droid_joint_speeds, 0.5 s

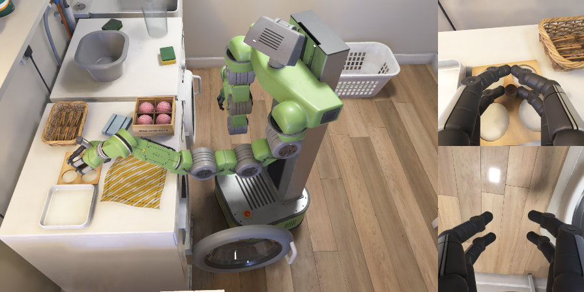R joints 104 -12 7 116 125 141 31, 10 -482 429, -1 -3 -100, 99 -17 0, 50, tips 18 -33 146, 18 33 147, -18 33 147, -18 -33 146. L joints -11 50 36 46 44 -95 105, 799 -6 894, 72 -40 -57, -49 -87 0, 0, tips 18 6 147, 18 -7 147, -18 -16 147, -18 17 146. Torso joints 352. Base. Camera 584 843 1914, -22 -57 -79, -93 36 0

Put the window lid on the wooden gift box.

[0.00, 0.00, 0.00, 0.00, 0.01, -0.01, 0.01, 0.60, 0.000, 0.000, 0.000, 0.000, 0.000, 0.000, 0.000, 0.000, 0.000, 0.000, 0.000, 0.000, 0.01, 0.05, 0.06, -0.01, 0.06, -0.14, 0.08, 1.00, 0.000, 0.003, 0.001, 0.000, -0.003, 0.002, 0.000, -0.004, 0.003, 0.000, 0.004, 0.002, 0.001, 0.000, 0.000, 0.000]
